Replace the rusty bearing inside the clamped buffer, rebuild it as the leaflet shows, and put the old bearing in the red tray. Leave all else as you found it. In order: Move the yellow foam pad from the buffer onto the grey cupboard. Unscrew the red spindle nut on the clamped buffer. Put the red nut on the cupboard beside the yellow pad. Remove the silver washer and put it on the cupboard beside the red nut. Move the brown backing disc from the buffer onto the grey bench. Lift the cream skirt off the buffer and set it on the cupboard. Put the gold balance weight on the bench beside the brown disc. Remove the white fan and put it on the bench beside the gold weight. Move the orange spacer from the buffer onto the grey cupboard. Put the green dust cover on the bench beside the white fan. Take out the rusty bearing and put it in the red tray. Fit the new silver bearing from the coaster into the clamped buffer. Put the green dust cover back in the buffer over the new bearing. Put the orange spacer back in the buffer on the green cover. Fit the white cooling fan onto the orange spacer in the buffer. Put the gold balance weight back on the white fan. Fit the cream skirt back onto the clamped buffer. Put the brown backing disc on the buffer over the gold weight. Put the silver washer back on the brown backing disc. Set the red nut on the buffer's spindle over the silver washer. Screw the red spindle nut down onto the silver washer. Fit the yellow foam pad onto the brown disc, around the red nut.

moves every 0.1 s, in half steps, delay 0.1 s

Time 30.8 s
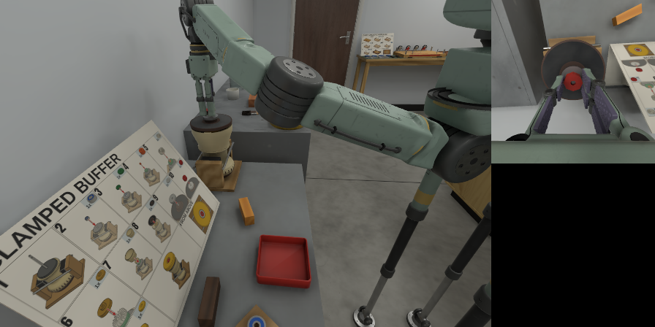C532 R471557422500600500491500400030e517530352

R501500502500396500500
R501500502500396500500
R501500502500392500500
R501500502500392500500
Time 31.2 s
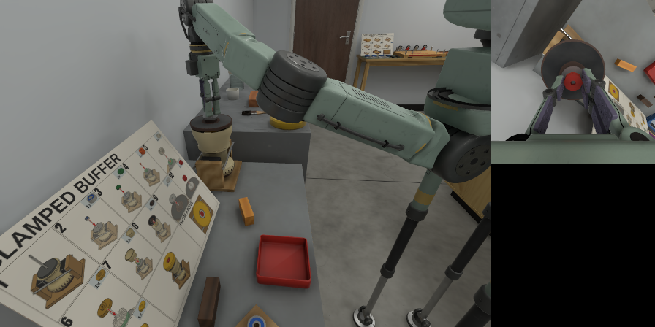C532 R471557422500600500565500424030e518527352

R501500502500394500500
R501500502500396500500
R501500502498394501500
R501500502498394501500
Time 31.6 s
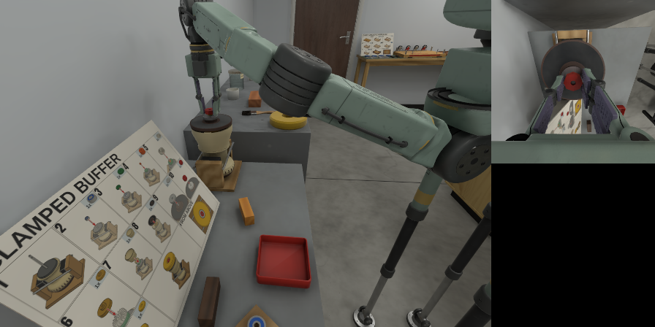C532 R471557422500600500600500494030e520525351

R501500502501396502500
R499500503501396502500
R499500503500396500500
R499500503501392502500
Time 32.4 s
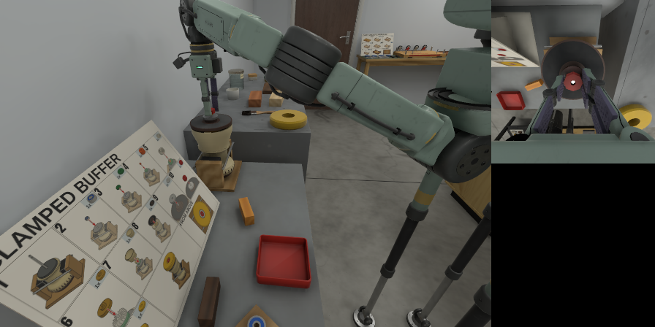C532 R471557422501600500504500600030e522519351

R498500501498392501500e498504501
R498500501498394501500
R498500501498394501500e503494503
R498500501498394501500e499504503
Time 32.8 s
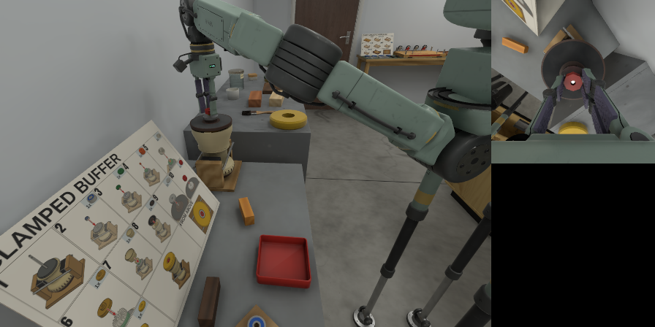C532 R471557422500600500431500572030e523518351

R500500500498394501500
R500500500500394500500
R500500500500404500500
R500500500498440501500
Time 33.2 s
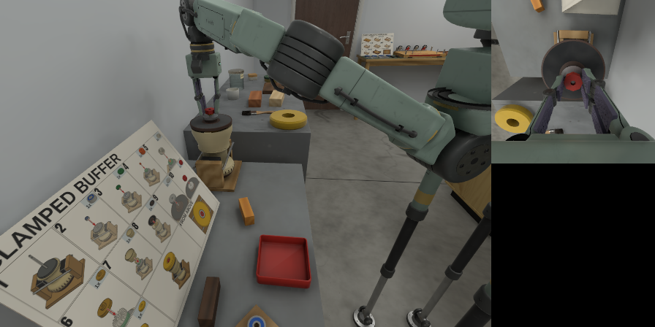C532 R471557422500600500400500502030e523517351

R500500500500478500500
R500500500500496500500
hold
R500500500500500500510
hold
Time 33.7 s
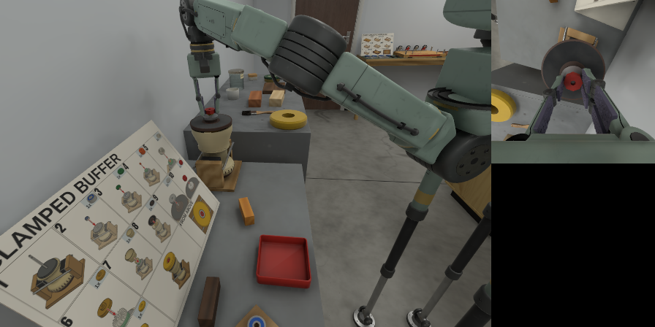C532 R471557422500600500401500483030e524516352

hold
hold
R500500500500508500500
R500500500500544500500
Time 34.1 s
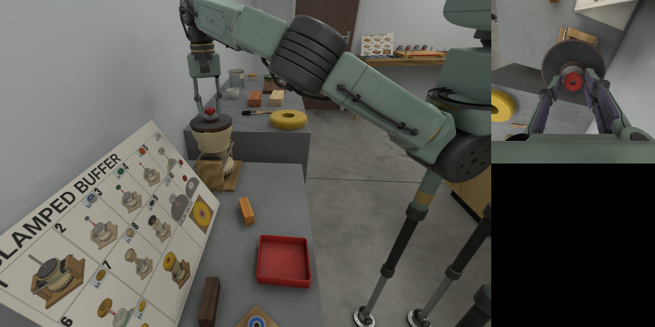C532 R471557422500600500401500483040e524516352

R500500500500584500500
R500500500500602500500
R500500500500606500500
R500500500500604500500
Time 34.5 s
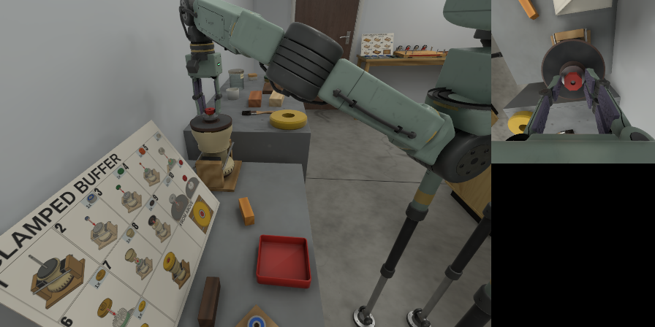C532 R471557422500600500406500535040e523518351

R500500500500606500500
R500500500500606500500
R500500500500604500500
R501500502500608500500
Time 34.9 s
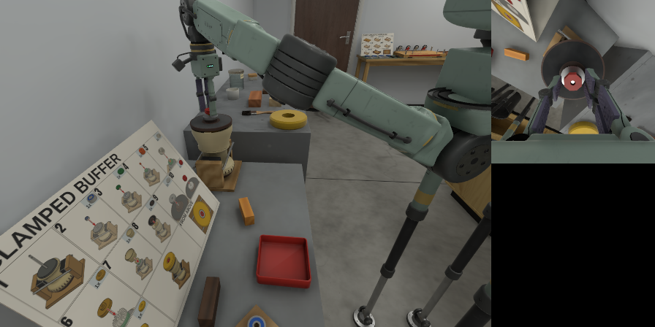C532 R471557422500600500459500591040e521522351

R500500500500606500500
R500500500500604500500
R500500500498604501500
R500502500498606501500
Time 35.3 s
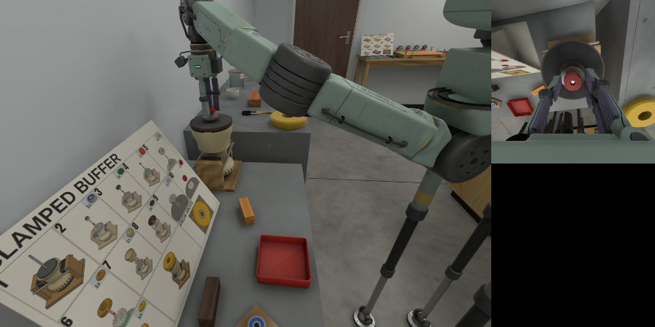C532 R471557422500600500537500593040e519525351

R500502500500604500500
R500500500499606498500
R500500500500606500500
R500500500500604500500
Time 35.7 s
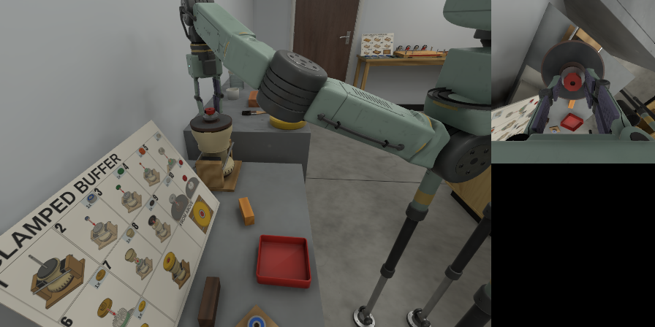C532 R471557422500600499593500538040e518527352

R499500498500604500500
R500500500499604498500
R500500500499604498500e501498502
R498500501500606500500
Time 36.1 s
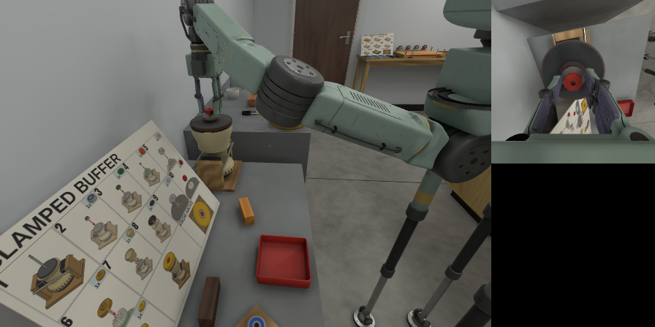C532 R471557422500600500592500461040e518529352

R500500500500606500500
R501500502500608500500
R500500500500606500500
R500500500500604500500e502494499
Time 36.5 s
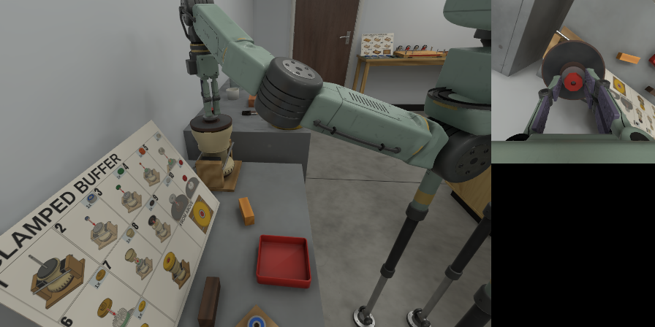C532 R471557422500600500536500407040e517530352

R500500500500606500500e506486498
R500500500500606500500
R500500500499598498500
R500500500499562498500
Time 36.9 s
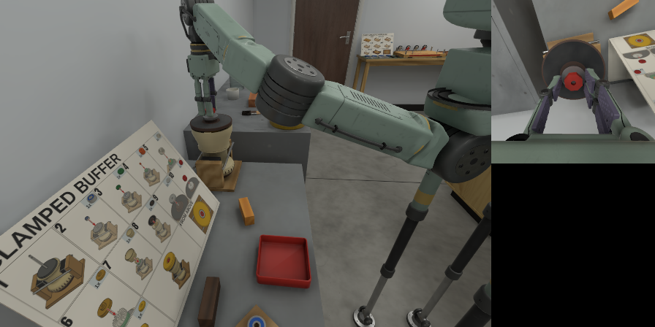C532 R471557422500600500459500409040e518529352

R500500500500522500500
hold
hold
R500500500500500500460
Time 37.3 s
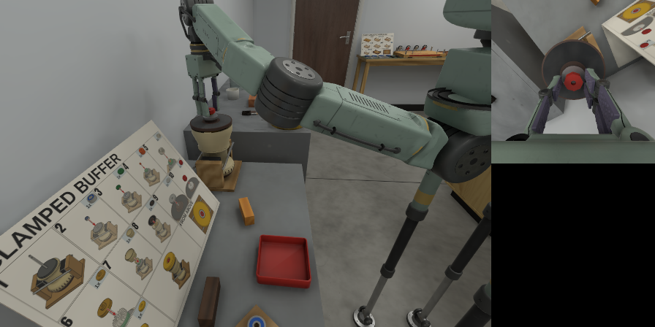C532 R471557422500600500435500424040e517530352

hold
hold
hold
hold
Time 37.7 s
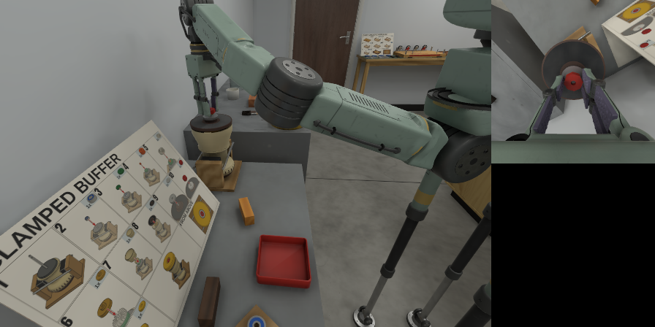C532 R471557422500600500435500424030e517530352

hold
hold
hold
R500500500500492500500
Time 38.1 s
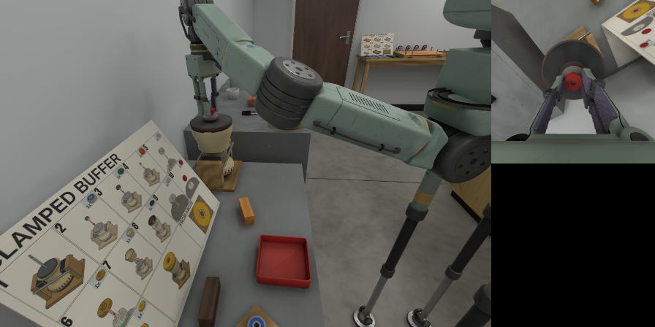C532 R471557422500600500435500424030e517530352

R500500500500454500500
R500500500500416500500
R500500500500398500500
R500500500500394500500
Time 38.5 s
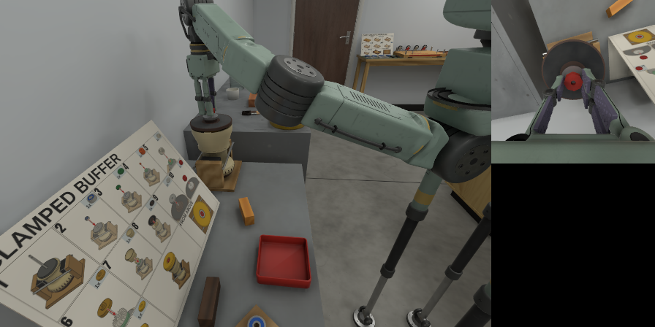C532 R471557422500600500473500404030e518529352

R500500500498396501500
R500500500498394501500
R501500502500394500500
R501500502500394500500
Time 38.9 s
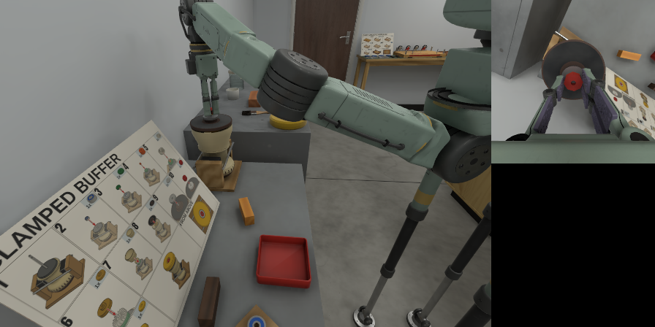C532 R471557422500600500550500413030e519527352

R501500502500394500500
R501500502500396500500
R501500502500394500500
R501500502500396500500
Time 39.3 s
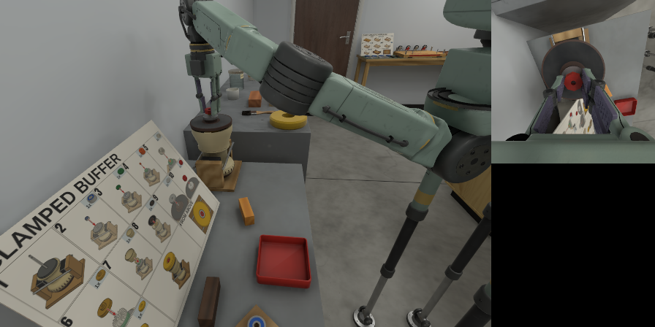C532 R471557422500600500599500486030e520523351

R501500502500396500500
R501500502500394500500
R501500502500394500500
R501500502498394501500
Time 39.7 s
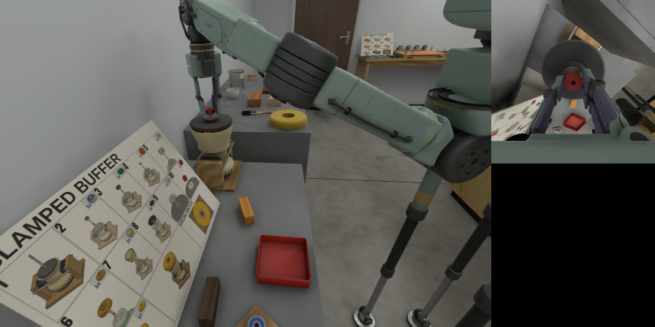C532 R471557421500600500585500552030e521521351

R499500503498396501500
R499500503500394500500e501498502
R499500503501396502500
R499500503499392503500e496506502
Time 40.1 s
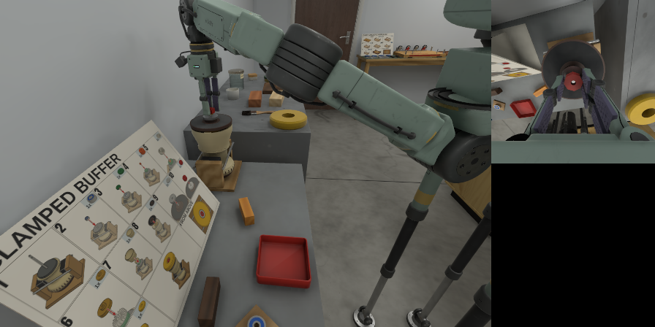C532 R471557421501600500523500597030e523518351

R499500503498392501500
R499500503500396500500
R499500503500394500500e498502501
R499500503498396501500
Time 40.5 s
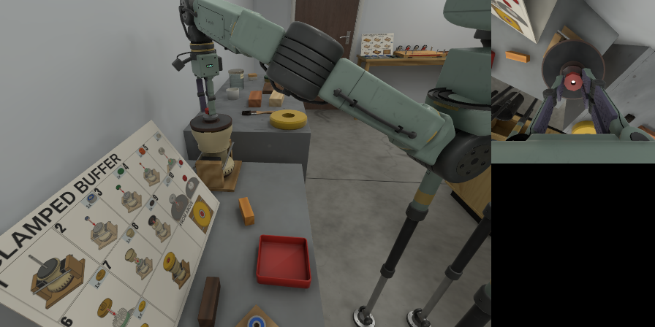C532 R471557422500600500445500584030e523518351

R499500503500396500500e503496503
R498500501500396500500e498506501
R498500501498396501500
R498500501500400500500e503496501
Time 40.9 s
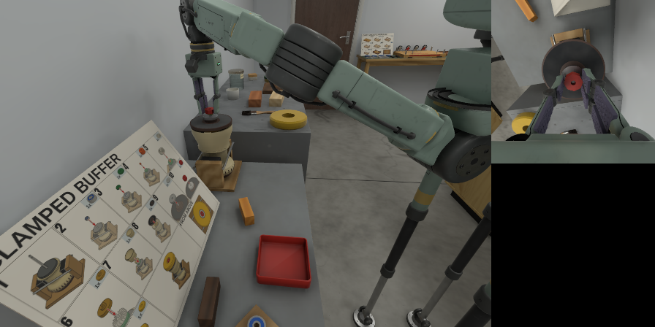C532 R471557422500600500402500519030e523518352

R498500501500438500500
hold
hold
hold
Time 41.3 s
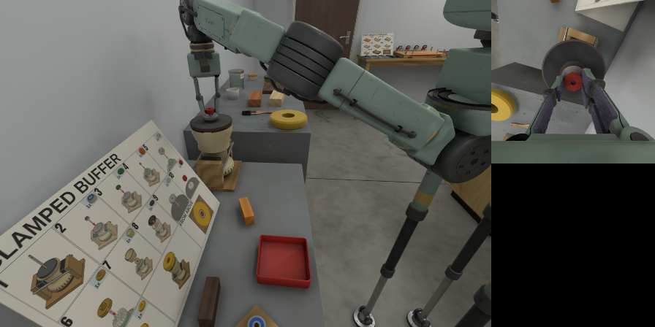C532 R471557422501600500402500482030e523518352

R500500500501500502510
hold
hold
hold
R500500500500524500500
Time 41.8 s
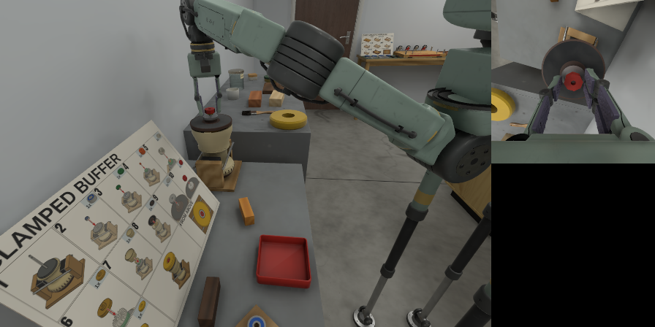C532 R471557422500600500402500482040e523517351

R500500500499568498500
R500500500499596498500
R500502500500604500500
R500500500500608500500
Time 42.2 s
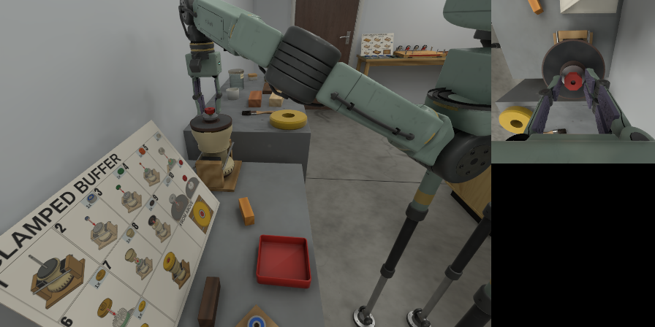C532 R471557422501600500403501524040e522519352

R500500500500608500500
R500500500500606500500
R500500500500604500500
R500500500500606500500
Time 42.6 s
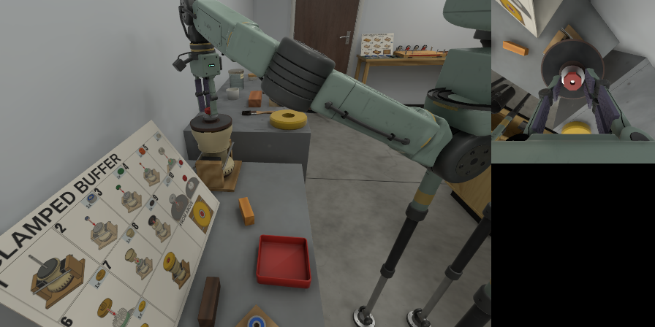C532 R471557422500600500450500587040e521523351

R500500500500606500500
R500500500500606500500
R500502500500606500500
R500502500500604500500
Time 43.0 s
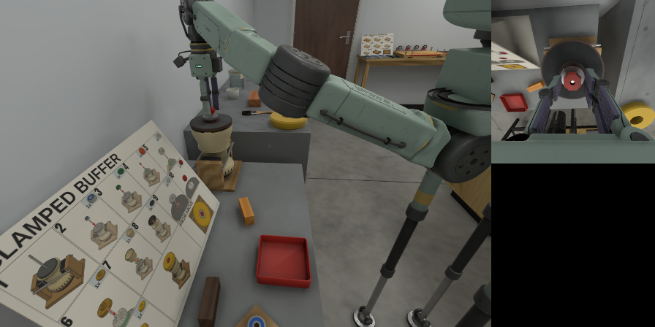C532 R471557422500600500528500596040e519526352

R500500500500604500500
R500500500500604500500
R500500500500604500500
R500500500500606500500
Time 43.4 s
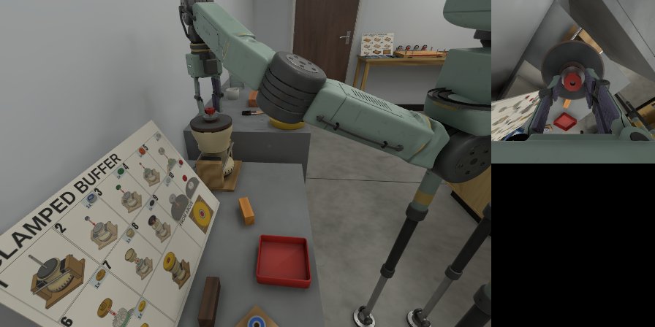C532 R471557422500600500588500548040e518528352

R500500500500608500500
R500500500500606500500e500498500
R500500500500606500500
R500500500500608500500
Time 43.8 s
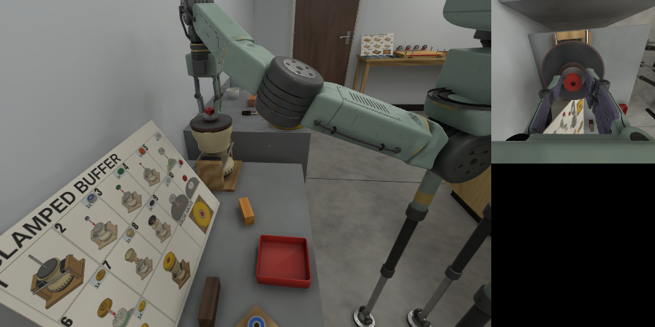C532 R471557422500600500596500470040e518529352

R500500500500606500500
R500500500500606500500
R500500500500606500500e502494499
R500500500500606500500e506484498
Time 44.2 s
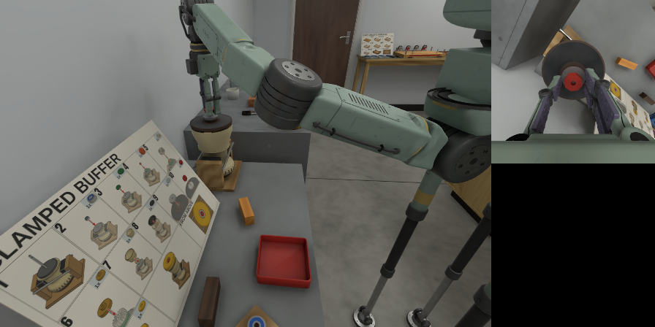C532 R471557422500600500545500411040e517531352

R500500500498606501500
R500500500500604500500
R500500500499606498500
R500500500500584500500
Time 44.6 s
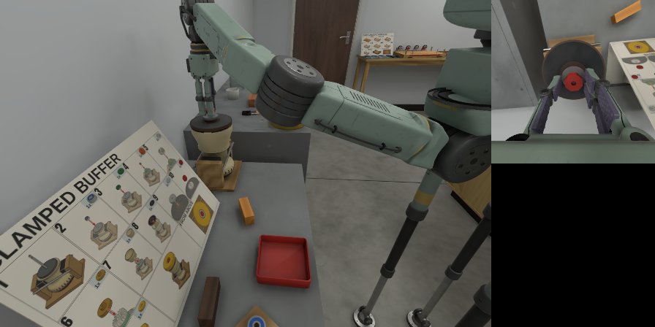C532 R471557422500600500468500405040e518529352

R500500500500538500500
R500500500
R500500500500500500500
hold
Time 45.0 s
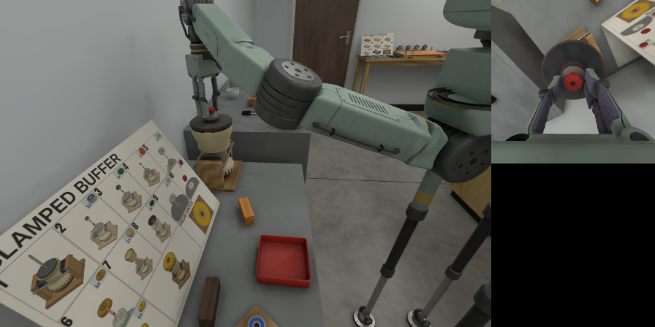C532 R471557422500600500435500424040e517530353

R500500500500500500460
hold
hold
hold
hold
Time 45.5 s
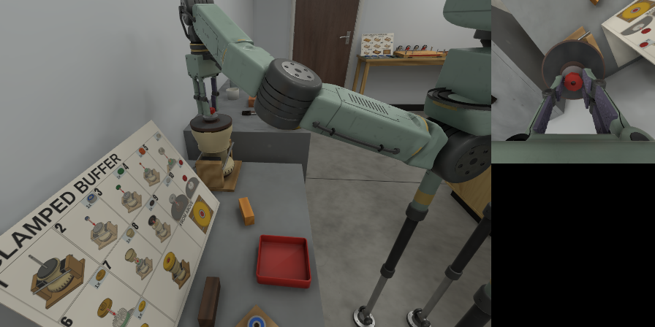C532 R471557422500600500435500424030e517530353

hold
hold
hold
R500500500500476500500
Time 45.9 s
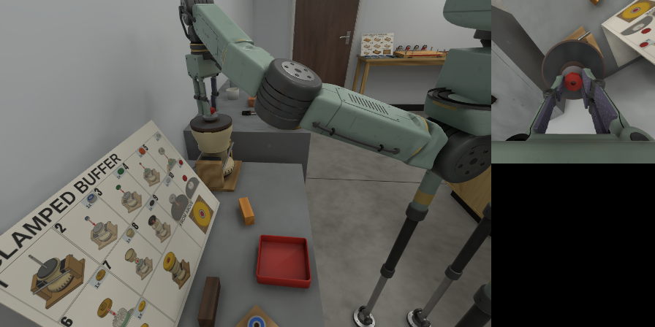C532 R471557422500600500435500424030e517530353

R500500500500432500500
R500500500500402500500
R500500500500394500500
R500500500500390500500
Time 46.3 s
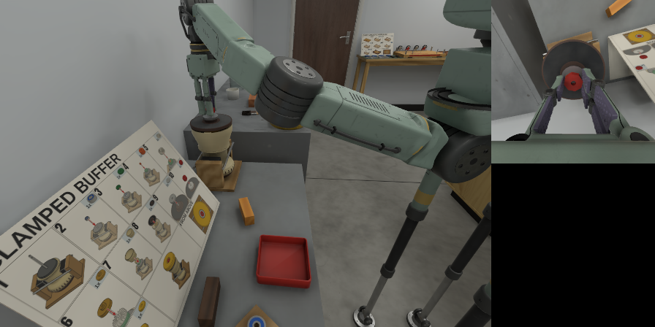C532 R471557422500600500483500401029e518529352

R500500500500394500500
R500500500500392500500
R500500500500392500500
R500500500498390501500
